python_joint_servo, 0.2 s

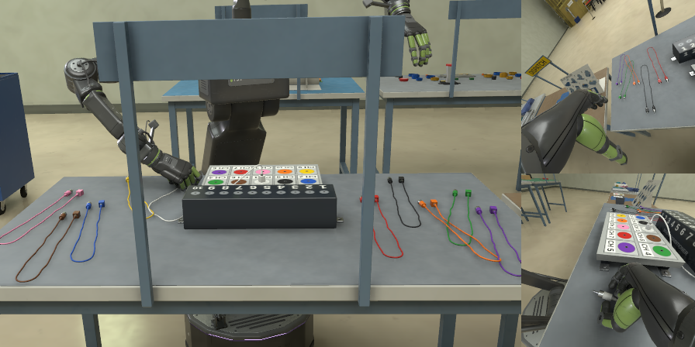R joints 20 84 -58 109 -51 46 128, 260 -279 -3, -41 31 -86, 60 80 0, 14, tips 17 26 106, 17 67 108, 7 44 75, -10 40 66, -22 39 60. L joints 101 83 -65 115 87 -90 31, 406 382 346, 0 0 -100, -100 0 0, 96, tips 15 12 123, 21 -106 124, 4 -106 125, -13 -107 122, -28 -104 102. Torso joints 457. Base. Camera 1785 -620 530, -89 34 -31, 36 93 -2
right.servo_j([0.351, 1.468, -1.013, 1.910, -0.889, 0.796, 2.226])
right.gripper.move(0.014)
right.move_thumb(0.017, 0.026, 0.106)
right.move_index(0.017, 0.067, 0.108)
right.move_middle(0.007, 0.044, 0.075)
right.move_ring(-0.010, 0.040, 0.066)
right.move_little(-0.022, 0.039, 0.060)
left.servo_j([1.759, 1.451, -1.133, 2.008, 1.517, -1.579, 0.546])
left.gripper.move(0.096)
left.move_thumb(0.015, 0.012, 0.123)
left.move_index(0.021, -0.106, 0.124)
left.move_middle(0.004, -0.106, 0.125)
left.move_ring(-0.013, -0.107, 0.122)
left.move_little(-0.028, -0.104, 0.102)
torso.move(0.457)
base.move(0.000, 0.000, 0.000)

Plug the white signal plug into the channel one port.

right.servo_j([0.350, 1.468, -1.014, 1.906, -0.888, 0.796, 2.223])
right.gripper.move(0.013)
right.move_thumb(0.017, 0.029, 0.106)
right.move_index(0.017, 0.065, 0.108)
right.move_ring(-0.010, 0.041, 0.067)
right.move_little(-0.021, 0.039, 0.060)
